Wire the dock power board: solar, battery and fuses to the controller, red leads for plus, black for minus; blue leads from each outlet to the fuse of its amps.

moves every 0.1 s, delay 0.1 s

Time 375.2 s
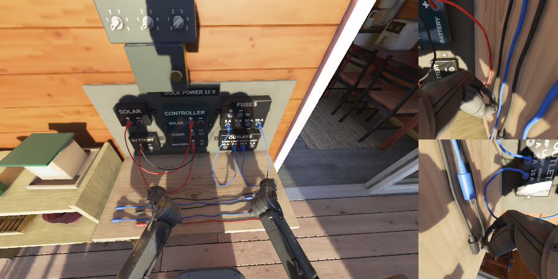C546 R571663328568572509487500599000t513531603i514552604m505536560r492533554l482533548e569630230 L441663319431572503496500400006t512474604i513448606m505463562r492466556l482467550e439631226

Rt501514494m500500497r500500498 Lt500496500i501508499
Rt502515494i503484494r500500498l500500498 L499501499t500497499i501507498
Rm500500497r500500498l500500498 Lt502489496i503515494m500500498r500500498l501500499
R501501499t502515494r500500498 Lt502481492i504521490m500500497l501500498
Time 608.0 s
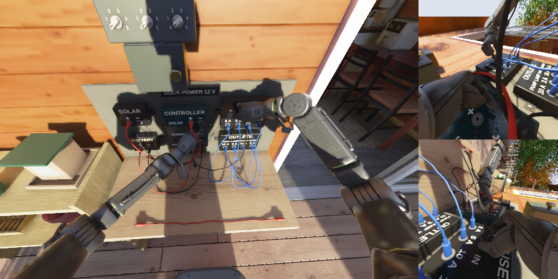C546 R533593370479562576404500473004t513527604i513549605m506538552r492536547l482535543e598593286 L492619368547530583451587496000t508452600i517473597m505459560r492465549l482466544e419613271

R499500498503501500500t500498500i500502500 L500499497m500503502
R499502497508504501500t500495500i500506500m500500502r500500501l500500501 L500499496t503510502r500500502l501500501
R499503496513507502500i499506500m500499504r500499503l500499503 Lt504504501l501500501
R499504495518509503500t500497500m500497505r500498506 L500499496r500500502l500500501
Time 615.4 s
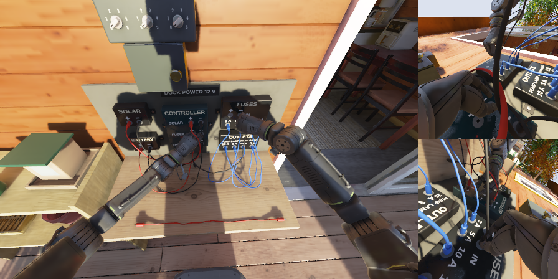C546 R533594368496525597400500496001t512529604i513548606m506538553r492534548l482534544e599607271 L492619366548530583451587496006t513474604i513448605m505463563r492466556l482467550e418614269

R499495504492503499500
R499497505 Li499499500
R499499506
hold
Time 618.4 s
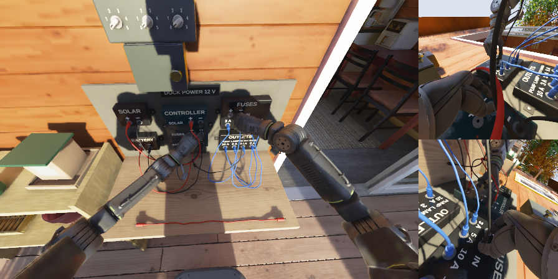C546 R533595368495527596400500495009t513524604i513554605m506536562r492534556l482533550e599606271 L492619366548530583451587496006t513474604i513447605m505463562r492466556l482467550e418614269

Rt499502500i500498500
Rt499504500i500495500
Rt500504500i501495500
Rt500504500i501495500
Rt500502500i500499500
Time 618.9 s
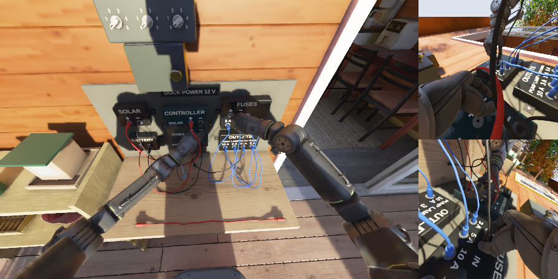C546 R533595368495527596400500495003t513527605i513550606m506536562r492534556l482533550e599606271 L492619366548530583451587496006t513474604i513447605m505463562r492466556l482467550e418614269

Rt501506498i501493497r500500499
Rt501513495i502486494m500500498r500500497l501500498
Rt502518493i503482492m500500497
hold
Ri503483493m500500497r500500498l500500498
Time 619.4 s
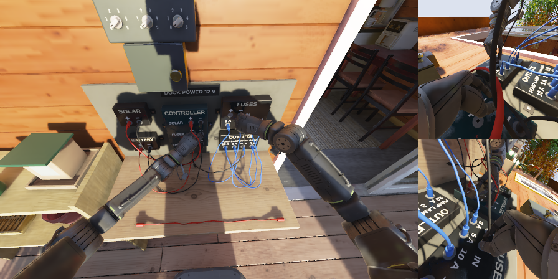C546 R533595368495527596400500495001t513529604i513549605m506536560r492534553l482533548e599606271 L492619366548530583451587496006t513474604i513447605m505463562r492466556l482467550e418614269

Rt502518493i503482492r500500498
Rm500500497r500500498l500500498
Rr500500498l500500498
Rt503518493i498482491m500500497r500500498
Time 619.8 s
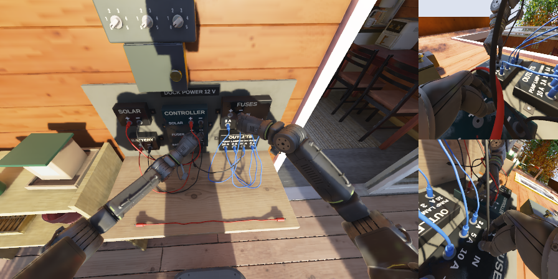C546 R533595368495527596400500495000t512530604i519548605m506536557r492534551l482533546e599606271 L492619366548530583451587496006t513474604i513447605m505463562r492466556l482467550e418614269

Rt506516494i497482491r500500498l500501498
Rt508516494
R499499500t509517493i502482492m500501499r499501498
hold
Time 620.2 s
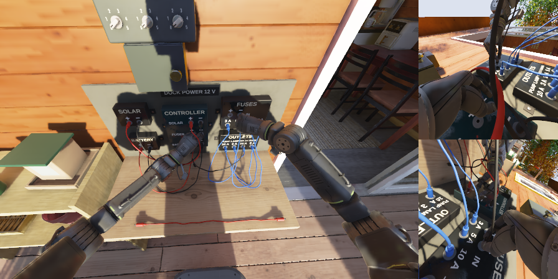C546 R533596368495527596400500495000t511529604i513547605m506536554r492534549l482534544e599606271 L492619366548530583451587496006t513474604i513447605m505463562r492466556l482467550e418614269

Rt505519492i503483493m500501499l500501499
hold
Rt502514495i501487495r500501499
Rt502508498i499490496
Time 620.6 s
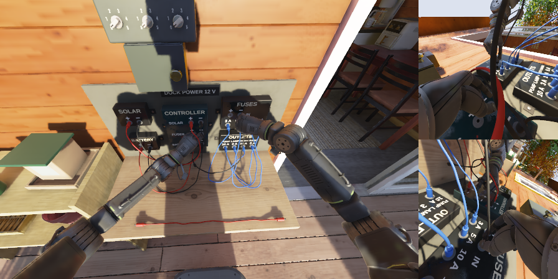C546 R533595368495527596400500495000t515530603i516548605m506538553r491534547l482535543e599606271 L492619366548530583451587496006t513474604i513447605m505463562r492466556l482467550e418614269

Rt502506499i499492497r500501500
Rt502509497i500490496r500501500
Rt501509497i500493497
Ri500494498
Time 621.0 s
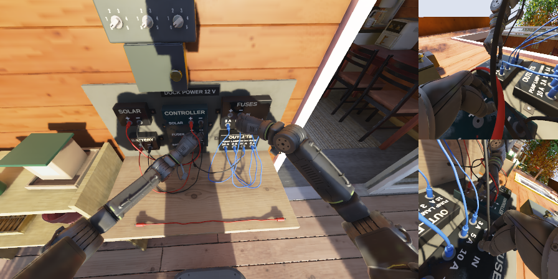C546 R533595368495527596400500495002t515528604i514548605m506538553r491535547l482535543e599606271 L492619366548530583451587496006t513474604i513447605m505463562r492466556l482467550e418614269

hold
Rt500508498i501493498
hold
R500498499497500500500
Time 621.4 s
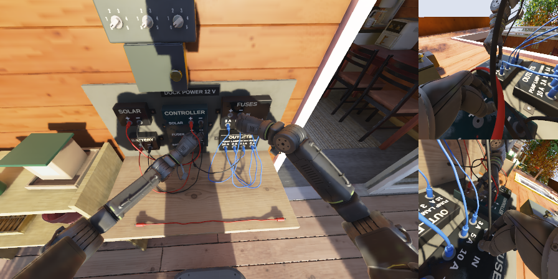C546 R533595368495527596400500495002t515529604i513549605m506538553r492536547l482535543e599606271 L492619366548530583451587496006t513474604i513447605m505463562r492466556l482467550e418614269

R500496499492500499500t500510497i502490497
R500495500488500499500t499508497i501492497e497493513
R500495502488500499500e496493514
R500496503491500500500t500510497i501490497
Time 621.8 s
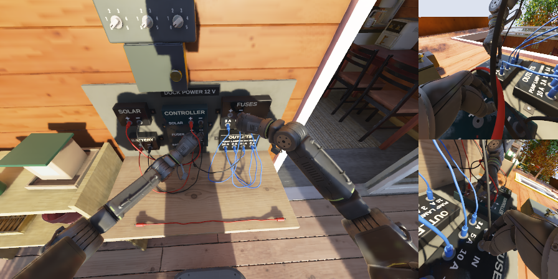C546 R533595368495535594400500495002t514529604i513549605m506538553r492536547l482535543e599605274 L492619366548530583451587496006t513474604i513447605m505463562r492466556l482467550e418614269

R500498505t501512496i502489496
R500499506497500500500t501514495i503487495
Rt501515494i503484493
Rt500517493i502483492
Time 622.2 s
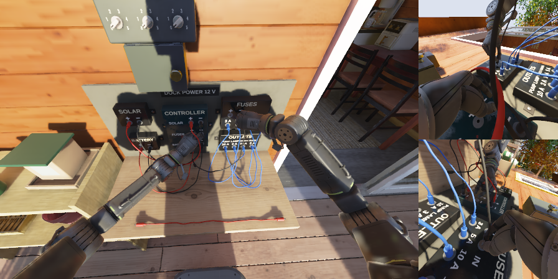C546 R533595369495540591400500495000t515530604i514548605m506538553r492536547l482535543e598604276 L492619366548530583451587496006t513474604i513447605m505463562r492466556l482467550e418614270

Rt499510496i501490495
Rt499512495i500488494
Rt497493502i496503502m499499510r500498508l501498507
L499499499
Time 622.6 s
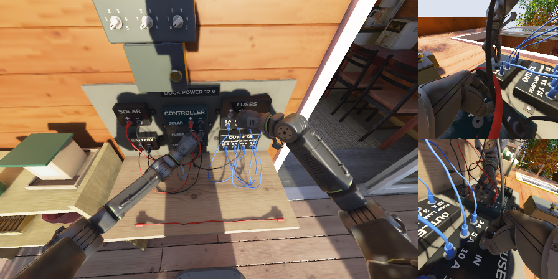C546 R533595369495541591400500495000t515535602i517542603m506538553r492536547l482535543e598603276 L492619366548530583451587496006t513474604i513447605m505463562r492466556l482467550e418614269

R500499499i496501502r500499507
R500499499i499498500
Rt500503500i500498499
Rt501510497i501492496m500500498r500500498l500500499
